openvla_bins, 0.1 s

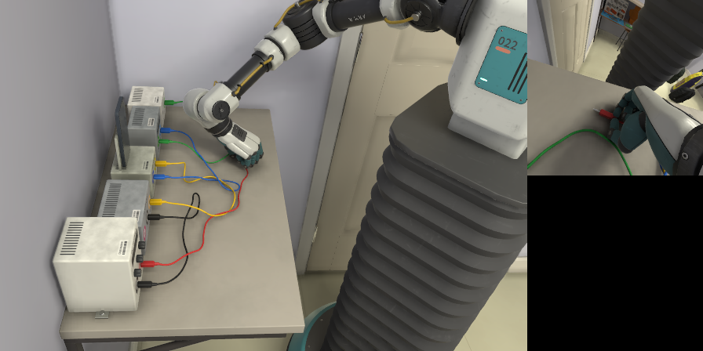R -50 -39 1256, -4 61 79, 98 19 -9, 0, tips 18 36 105, 19 54 107, 6 43 74, -10 40 65, -22 39 59. Base. Camera 786, 9 -76 -65

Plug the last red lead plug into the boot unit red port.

128 128 128 128 128 128 1 128 128 128 128 128 128 128 128 128 128 128 128 128 128 128 128 128 128
